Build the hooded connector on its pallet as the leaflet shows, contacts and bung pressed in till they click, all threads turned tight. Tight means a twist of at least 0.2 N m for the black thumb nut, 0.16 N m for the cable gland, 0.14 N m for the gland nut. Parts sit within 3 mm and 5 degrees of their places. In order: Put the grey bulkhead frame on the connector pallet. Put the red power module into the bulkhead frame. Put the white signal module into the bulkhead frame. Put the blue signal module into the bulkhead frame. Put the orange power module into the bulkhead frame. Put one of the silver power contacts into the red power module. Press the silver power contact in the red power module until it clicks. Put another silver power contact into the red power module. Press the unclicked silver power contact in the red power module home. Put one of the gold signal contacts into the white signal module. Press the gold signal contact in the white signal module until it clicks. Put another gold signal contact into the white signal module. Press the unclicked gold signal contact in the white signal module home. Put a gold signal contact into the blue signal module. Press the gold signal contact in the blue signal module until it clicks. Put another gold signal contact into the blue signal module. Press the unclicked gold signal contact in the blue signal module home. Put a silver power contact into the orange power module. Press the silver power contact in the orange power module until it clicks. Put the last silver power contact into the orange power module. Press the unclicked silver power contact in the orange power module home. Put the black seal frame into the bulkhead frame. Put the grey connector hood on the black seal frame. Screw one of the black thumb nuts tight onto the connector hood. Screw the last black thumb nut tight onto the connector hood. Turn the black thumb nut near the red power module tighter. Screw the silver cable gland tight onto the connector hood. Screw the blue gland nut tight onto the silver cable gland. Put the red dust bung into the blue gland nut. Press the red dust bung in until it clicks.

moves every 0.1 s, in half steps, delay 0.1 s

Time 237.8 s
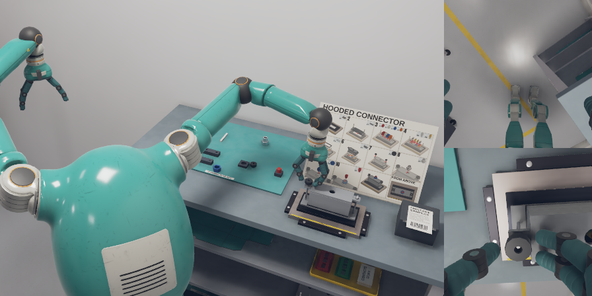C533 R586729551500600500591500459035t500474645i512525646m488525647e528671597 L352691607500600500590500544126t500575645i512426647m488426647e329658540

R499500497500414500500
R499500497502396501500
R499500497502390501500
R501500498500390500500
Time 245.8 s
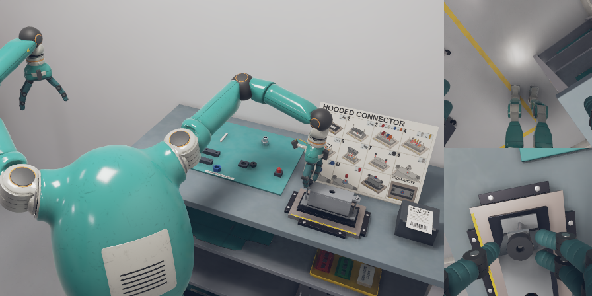C533 R587729551500600500534500594034t500474645i512525647m488525647e528666595 L352691607500600500590500544126t500575645i512426647m488426647e329658540

R502500501500390500500
R502500501501390498500
R502500501503390499500
R501500503502390501500
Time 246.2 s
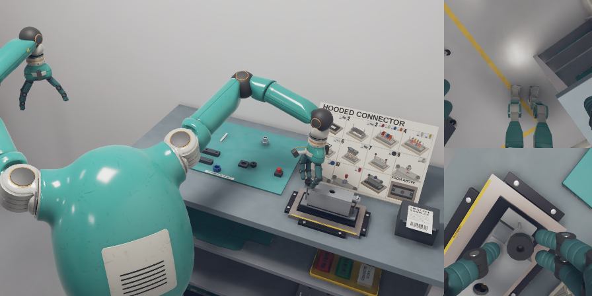C533 R587729551500600500454500589034t500474645i512525647m488525647e528663594 L352691607500600500590500544126t500575645i512426647m488426647e329658540

R501500503500390500500
R501500503500388500500
R501500503500390500500
R499500502502388501500
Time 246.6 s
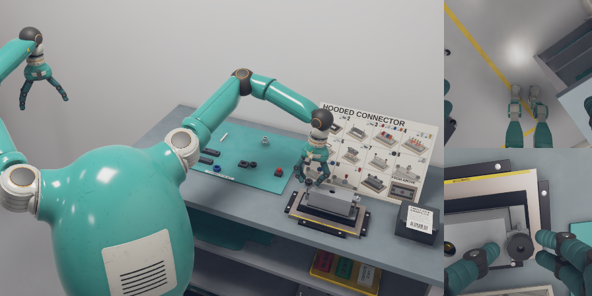C533 R587729551500600500407500537034t500474645i512525647m488525647e527661594 L352691607500600500590500544126t500575645i512426647m488426647e329658540

R499500502503390499500
R499502502501390498500
R499500502500390500500
R497500501500388500500
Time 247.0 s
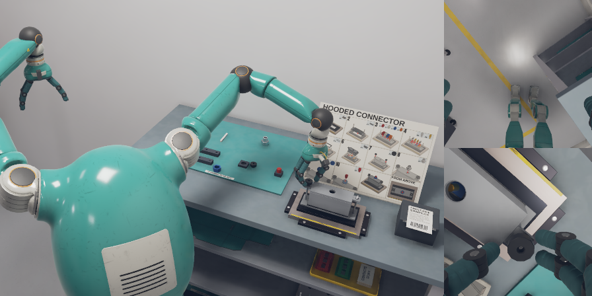C533 R587729552500600500414500449034t500474645i512525647m488525647e527657592 L352691607500600500590500544126t500575645i512426647m488426647e329658540

R497500501502388501500
R497500501502388501500t500504500i500496500m500495500
R497500501502390501500t500505500i500495500m500494500
R497500501502390501500i500495500
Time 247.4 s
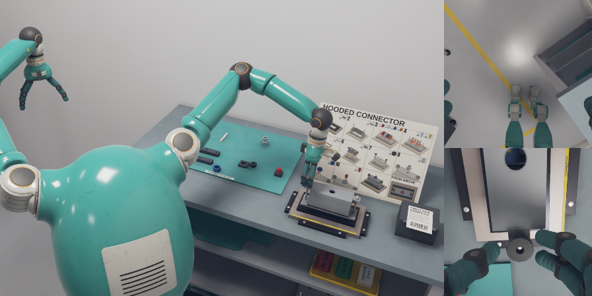C533 R587729552500600500469500405033t500474645i512524647m488524647e526654591 L352691607500600500590500544126t500575645i512426647m488426647e329658540

R498500499501390498500t500505500i500495500m500494500
R498502499501398498500t500504500i500495500m500494500
R498500499500434500500t500505500i500495500m500500499
Rt500501500i500498499m500499499
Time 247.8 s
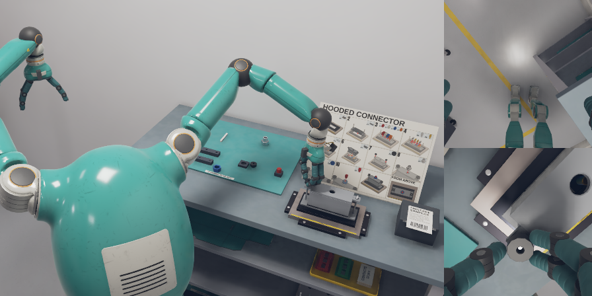C533 R586729552500600500552500414021t500480645i512519647m488517647e525649588 L352691607500600500590500544126t500575645i512426647m488426647e329658540

Rt500510496i500491497m500492497
Rt500518492i500484494m500484495
R502500501500508500500i500484494m500484494
R502500501500544500500t500517493
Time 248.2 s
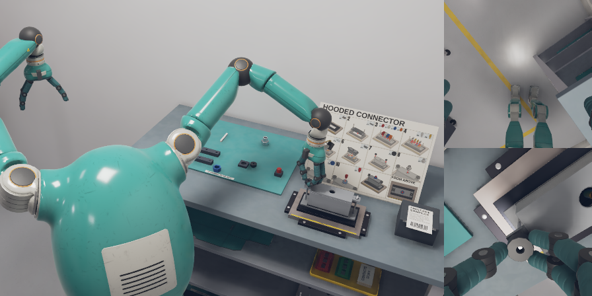C533 R586729552500600500555500417018t500482645i512518647m488516646e525649588 L352691607500600500590500544126t500575645i512426647m488426647e329658540

R501500503500586500500
R501500503500606500500
R503500503500610500500t500518492i500485494m500484494
R504500502498610499500t500521490i500483493m500482493
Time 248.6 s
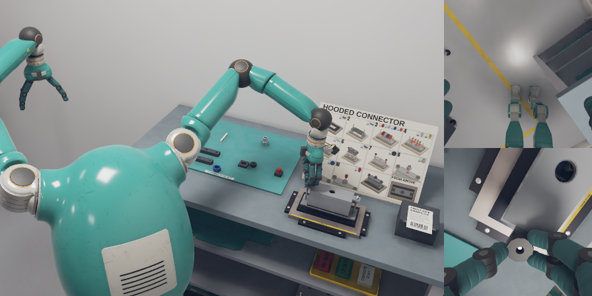C533 R586729552500600500507500400017t500482645i512517646m488516646e526652590 L352691607500600500590500544126t500575645i512426647m488426647e329658540

R502498501498610499500t500523489i500481492m500480492
R502498501500612500500t500524488i500480491
R502500501500610500500m500479491
R503498499500610500500
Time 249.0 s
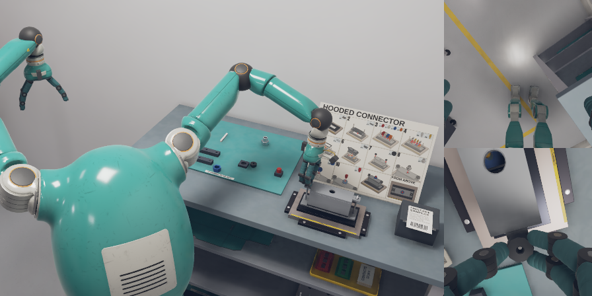C533 R587729552500600500424500435017t500483645i512517646m488516646e526657592 L352691607500600500590500544126t500575645i512426647m488426647e329658540

R503498499498610499500
R503498499498610499500
R503498499500610500500
R501498498500610500500
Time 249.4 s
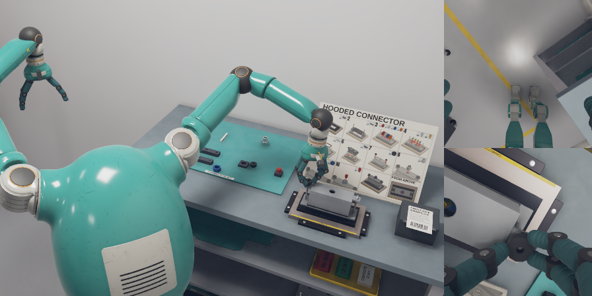C533 R587729552500600500400500499017t500483645i512517646m488516646e527659593 L352691607500600500590500544126t500575645i512426647m488426647e329658540

R501498498497610501500
R501498498497610501500
R501498498498612499500
R501498498498610499500
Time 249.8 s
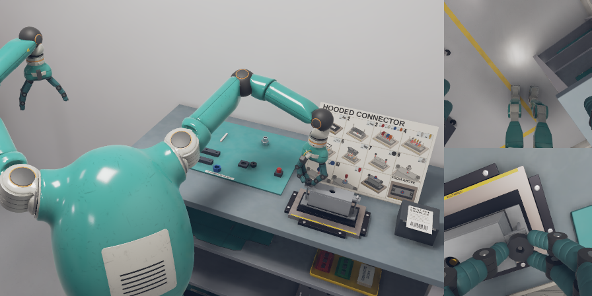C533 R587729551499600500431500573017t500483645i512517646m488516646e528662594 L352691607500600500590500544126t500575645i512426647m488426647e329658540

R501498498500610500500
R499498497500610500500
R499498497498610499500
R500498500498612499500
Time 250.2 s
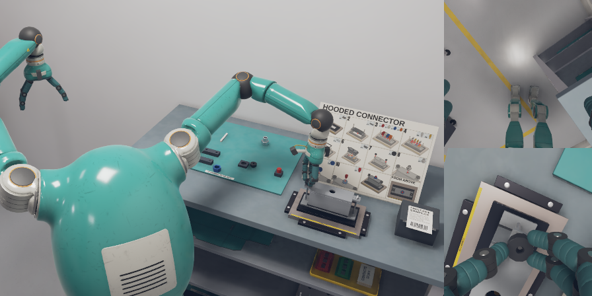C533 R587729551500600500516500599017t500483645i512517646m488515646e528666595 L352691607500600500590500544126t500575645i512426647m488426647e329658540

R500498500498610499500
R498498499498612499500
R498498499500610500500
R499498502500610500500
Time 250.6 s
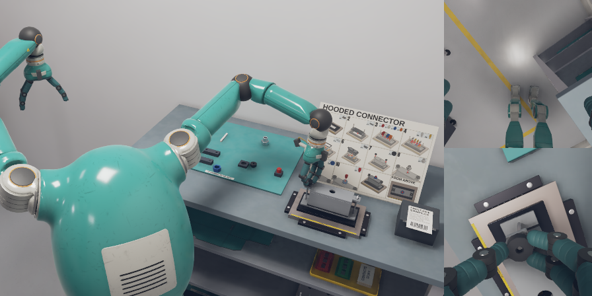C533 R586729551500600500577500564017t500483645i512517646m488515646e528668596 L352691607500600500590500544126t500575645i512426647m488426647e329658540

R499498502499612502500t500519492i500484494m500484494
R499498502499610502500t500519491
R499498502500602500500t500516493i500487495m500487495
R499498502498568499500t500506498i500496499m500495499
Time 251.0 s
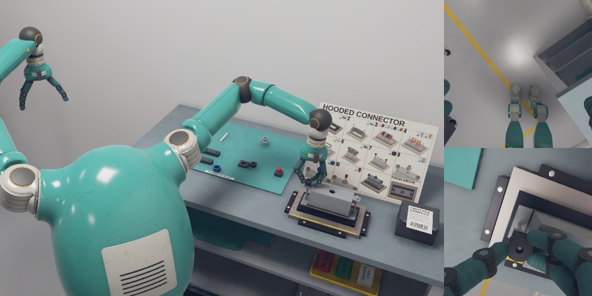C533 R586730551500600500598500478017t500482645i512517646m488516646e528671597 L352691607500600500590500544126t500575645i512426647m488426647e329658540

R500498500500528500500t500499500i500501500m500501500
Rt500498500i500502500m500502500
Rt500498499i500503499m500503499
Rt500497499i500504499m500504499
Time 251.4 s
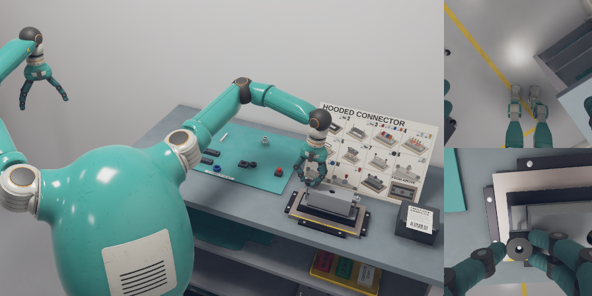C533 R586729551500600500591500458021t500480645i512519647m488517647e528671597 L352691607500600500590500544126t500575645i512426647m488426647e329658540

Rt500494500i500506500m500507500
Rt500495501
R500500500500494500500
R500500500500458500500
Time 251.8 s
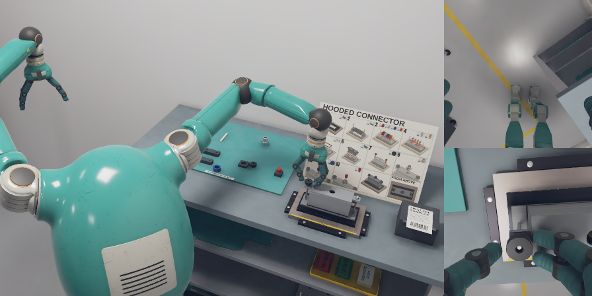C533 R586729551500600500591500458032t500475645i512524646m488523646e528671597 L352691607500600500590500544126t500575645i512426647m488426647e329658540

R501500498500418500500
R501500498500398500500
R501500498500396500500
R501500498500396500500
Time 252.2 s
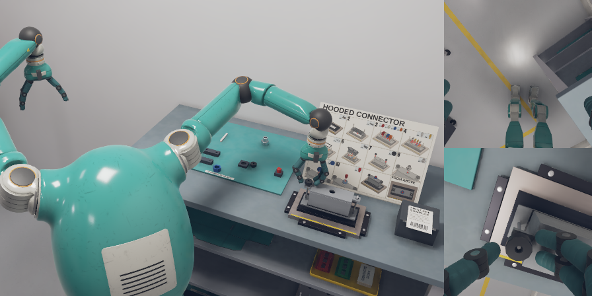C533 R586729551500600500599500517034t500474646i512525646m488525647e528669597 L352691607500600500590500544126t500575645i512426647m488426647e329658540

R501500498502394501500
R503500499502396501500
R503500499500396500500
R502500501500396500500
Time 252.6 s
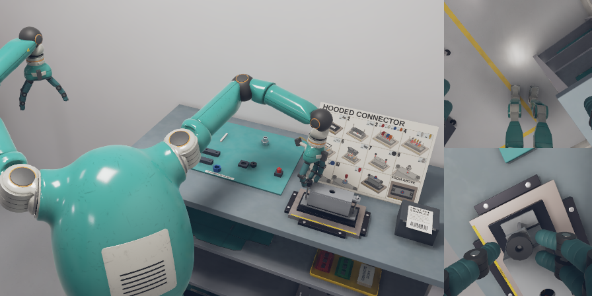C533 R587729551500600500566500575034t500474646i512525646m488525647e528667596 L352691607500600500590500544126t500575645i512426647m488426647e329658540

R502500501500394500500t500504500i500496500m500496500
R502500501503394499500t500505500m500495500
R502500501502394501500t500505500i500495500m500495500
R502500501500394500500t500505500i500496500m500495500
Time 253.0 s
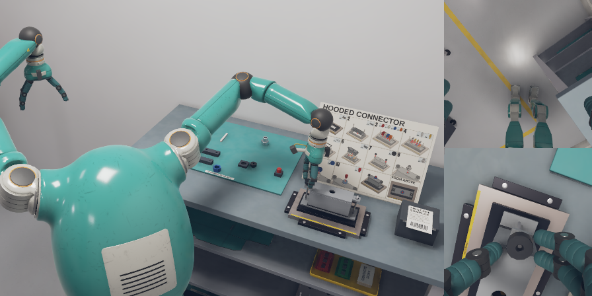C533 R587729551500600500495500600029t500477646i512523646m488522647e528665595 L352691607500600500590500544126t500575645i512426647m488426647e329658540

R504500502500402500500t500505500i500496500m500495500
R501500503500438500500t500505500i500500501m500495500
R500500500500476500500t500501500i500501500m500495500
Rt500505498i500495498m500497499
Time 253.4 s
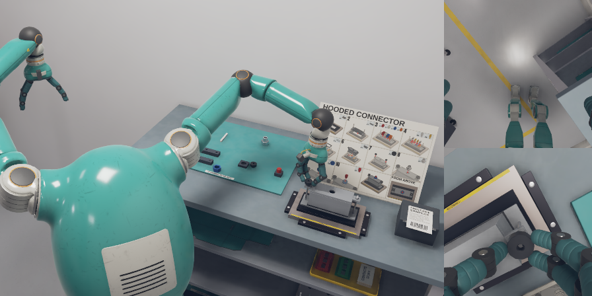C533 R587729551500600500435500576020t500482646i512521647m488517647e528663594 L352691607500600500590500544126t500575645i512426647m488426647e329658540

Rt500514494i500487495m500491496
R500500500500508500500t500517493i500485495m500489495
R499500497500542500500t500518492i500485495m500487495
R499500497500578500500
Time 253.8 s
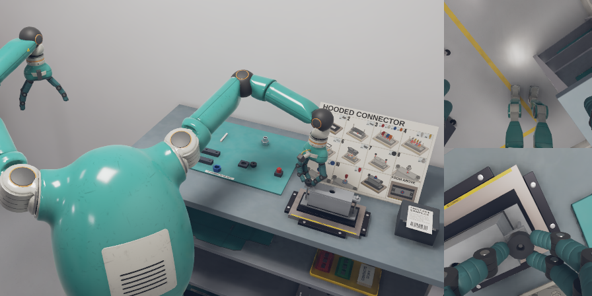C533 R588729551500600500438500578017t500483645i512519646m488515646e528663594 L352691607500600500590500544126t500575645i512426647m488426647e329658540

R497498497500596500500t500518492i500485495
R497498497500600500500
R497500497498600499500
R496498498498600499500
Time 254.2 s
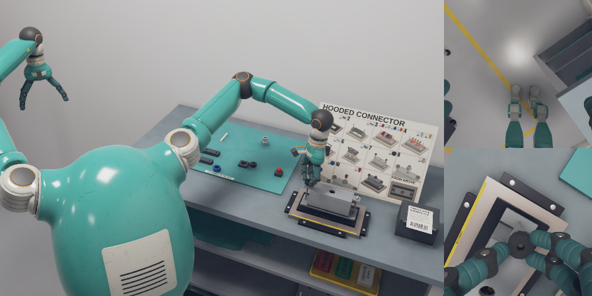C533 R587729551500600500493500600017t500484645i512519646m488515646e528665595 L352691607500600500590500544126t500575645i512426647m488426647e329658540

R496498498500600500500t500520491i500482494m500486494
R496500500500600500500
R496498500499600502500
R497498501499600502500
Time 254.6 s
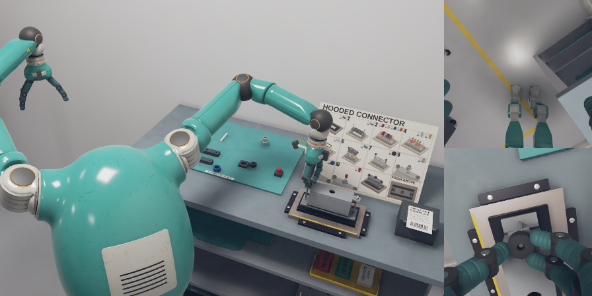C533 R586729550500600500569500572016t500484645i512519646m488515646e528668596 L352691607500600500590500544126t500575645i512426647m488426647e329658540

R497498503500600500500t500522489i500480492m500484493
R497498503498600499500t500523488m500483493
R497498503498600499500
R498498504500592500500t500519491i500484494m500487495
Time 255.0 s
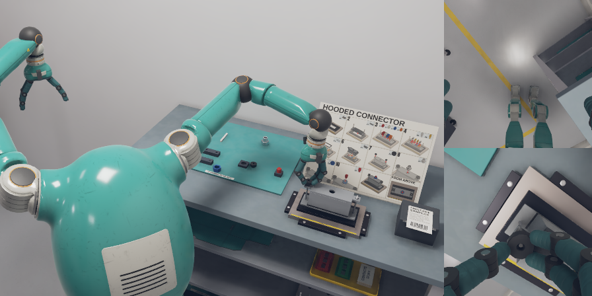C533 R586729551500600500600500506016t500484645i512519646m488514646e528670597 L352691607500600500590500544126t500575645i512426647m488426647e329658540

R498498504500560500500t500507498i500494499m500496499
R499498502500526500500t500499500i500501500m500501500
Rt500498500i500502500m500502500
Rt500497500i500503500m500503500
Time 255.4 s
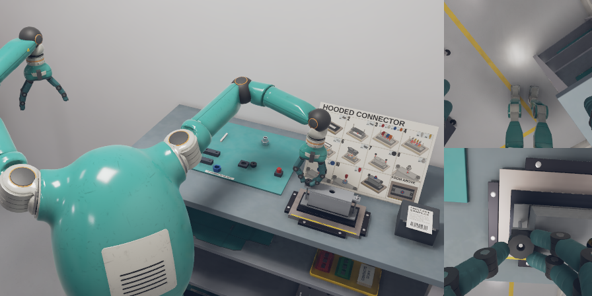C533 R586729551500600500595500470020t500482646i512521647m488517647e528671598 L352691607500600500590500544126t500575645i512426647m488426647e329658540

Rt500496500i500504500m500503500
Rt500493500i500506500m500508500
Ri500503500m500508500
Ri500501500m500505500
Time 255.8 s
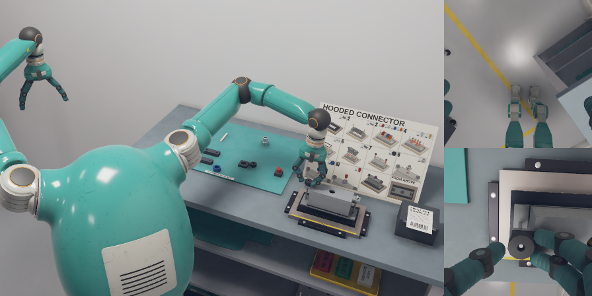C533 R586729551500600500595500470028t500478646i512525647m488520647e528671598 L352691607500600500590500544126t500575645i512426647m488426647e329658540

Rt500496500i500501500m500504500
Ri500502500
hold
Ri500501500
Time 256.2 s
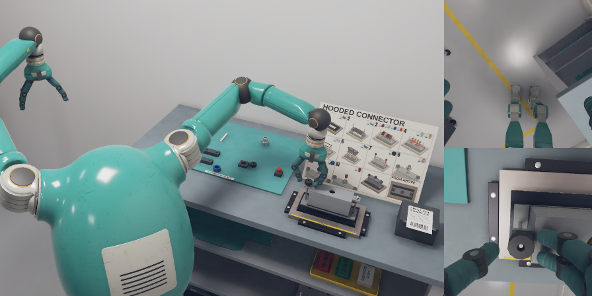C533 R586729551500600500595500470039t500472646i512528647m488527647e528671598 L352691607500600500590500544126t500575645i512426647m488426647e329658540

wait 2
R499482502500494500500
R495464507500484500500
R488462517500460500500
R483474525500438500500
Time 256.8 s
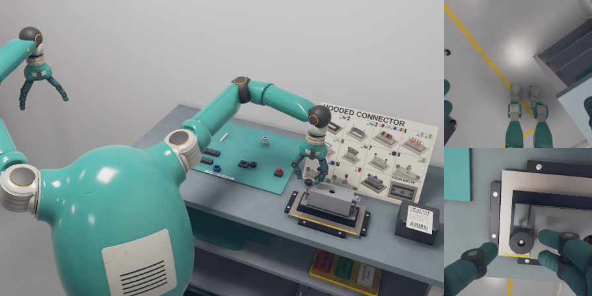C533 R585725552500600500597500475039t500472646i512528647m488527647e527670598 L352691607500600500590500544126t500575645i512426647m488426647e329658540

R478486532500422500500
R474496535500412500500
R474498535500410500500
R474500535501410503500
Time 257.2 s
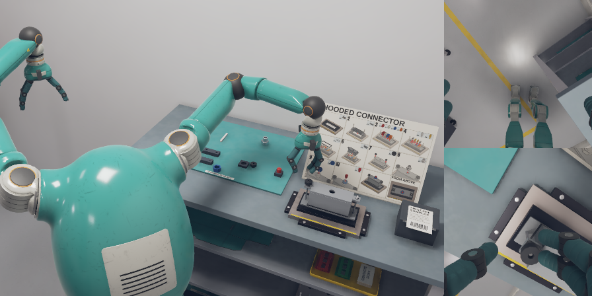C533 R581722558501600500596499529039t500472646i512528647m488527647e521668602 L352691607500600500590500544126t500575645i512426647m488426647e329658540

R473500536501410503500
R473500536500410500500
R474500535500410500500
R473500536500408500500e458474506
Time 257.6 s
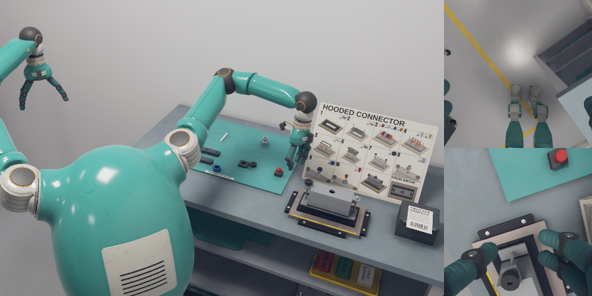C533 R574722567500600500550500587039t500472646i512528647m488527647e510664606 L352691607500600500590500544126t500575645i512426647m488426647e329658540

R475500537502410501500
R476500535502410501500
R474500535500408500500
R473500536500410500500
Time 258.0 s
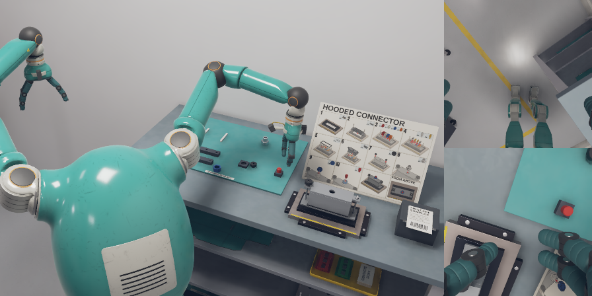C533 R570722573500600500493500600039t500472646i512528647m488527647e504660606 L352691607500600500590500544126t500575645i512426647m488426647e329658540

R473500536500410500500
R474500535500410500500
R473500536502410501500
R476500535502410501500
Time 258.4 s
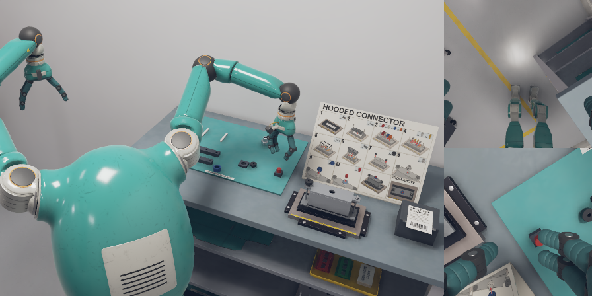C533 R564722581500600500432500574039t500472646i512528647m488527647e495655606 L352691607500600500590500544126t500575645i512426647m488426647e329658540

R476500535500408500500
R474500535500410500500
R473500536500410500500e474464480
R473500536502410501500
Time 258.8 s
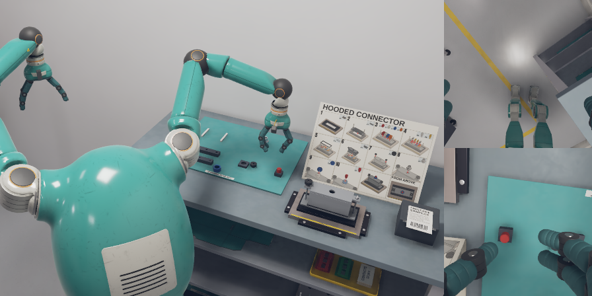C533 R558722590500600500400500507039t500472646i512528647m488527647e486647603 L352691607500600500590500544126t500575645i512426647m488426647e329658540

R473498536502410501500
R474500535500410500500
R475500537500410500500
R475500537502410501500
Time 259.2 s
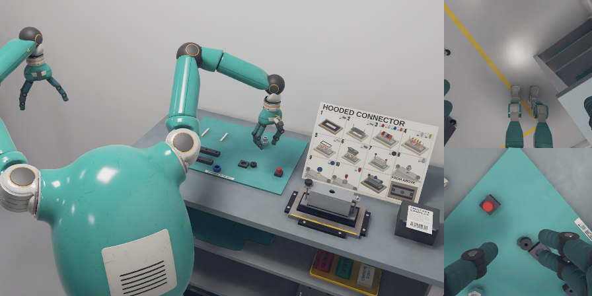C533 R552722598500600500418500443039t500472646i512528647m488527647e482640598 L352691607500600500590500544126t500575645i512426647m488426647e329658540

R473502536502410501500
R474510535500412500500
R478538530500422500500
R483566525502438501500
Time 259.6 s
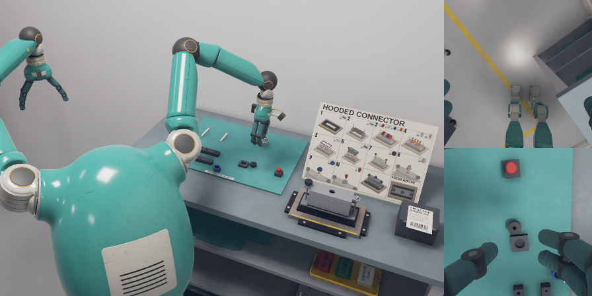C533 R548723604500600500463500407039t500472646i512528647m488527647e480636595 L352691607500600500590500544126t500575645i512426647m488426647e329658540

R489576515502464501500
R496570505501486498500
R498552499
R498534499
